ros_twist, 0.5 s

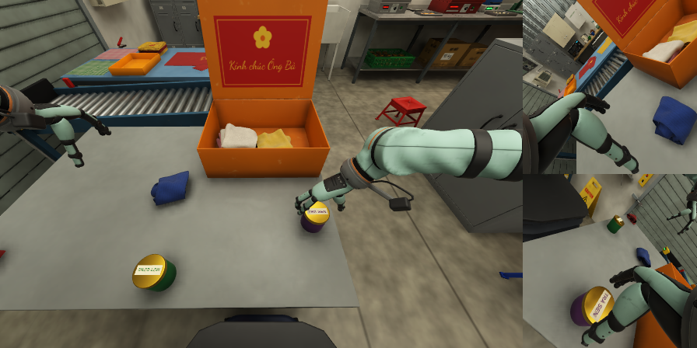R 421 -144 88, 0 -9 -100, -1 100 -9, 81, tips 13 -10 103, 18 89 104, 3 89 105. L 500 366 222, 1 0 -100, -100 -4 -1, 81, tips 13 11 103, 18 -89 104, 3 -90 105. Base. Head 0 36. Camera 211 1 474, 64 0 -77, 0 -100 0

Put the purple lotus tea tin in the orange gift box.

right_twist: {linear: {x: 0.000, y: 0.000, z: -0.018}, angular: {x: 0.00, y: 0.00, z: 0.00}}
right_gripper: {position: 0.081}
right_thumb: {thumb_x: 0.000, thumb_y: 0.000, thumb_z: 0.000}
right_index: {index_x: 0.000, index_y: 0.000, index_z: 0.000}
right_middle: {middle_x: 0.000, middle_y: 0.000, middle_z: 0.000}
left_twist: {linear: {x: -0.099, y: 0.154, z: -0.011}, angular: {x: 0.00, y: 0.00, z: 0.00}}
left_gripper: {position: 0.081}
left_thumb: {thumb_x: 0.000, thumb_y: 0.000, thumb_z: 0.000}
left_index: {index_x: 0.000, index_y: 0.000, index_z: 0.000}
left_middle: {middle_x: 0.000, middle_y: 0.000, middle_z: 0.000}
cmd_vel: {linear: {x: 0.000, y: 0.000}, angular: {z: 0.000}}
head: {pan: 0.00, tilt: 0.00}
